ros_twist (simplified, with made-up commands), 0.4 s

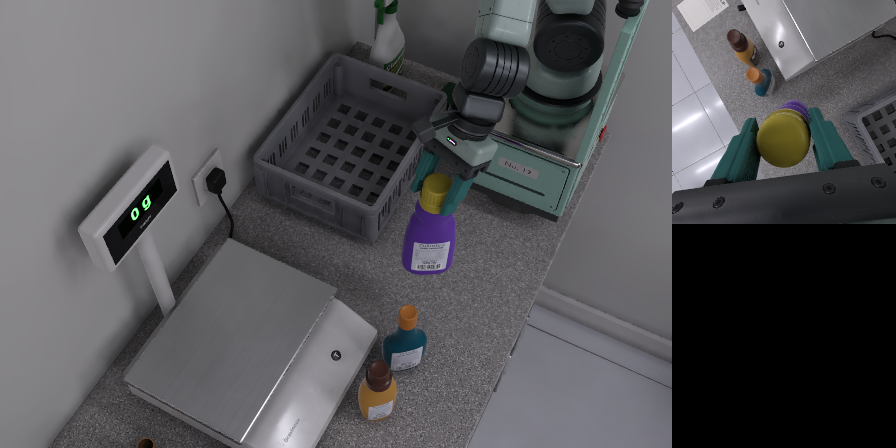R 62 383 347, 14 38 -91, 94 -33 0, 51. Camera -171 1100 1334, 28 -50 -82, -88 -48 -1

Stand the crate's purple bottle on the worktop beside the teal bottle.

twist: {linear: {x: -0.041, y: 0.039, z: -0.208}, angular: {x: 0.01, y: -0.01, z: 0.16}}
gripper: {position: 0.041}
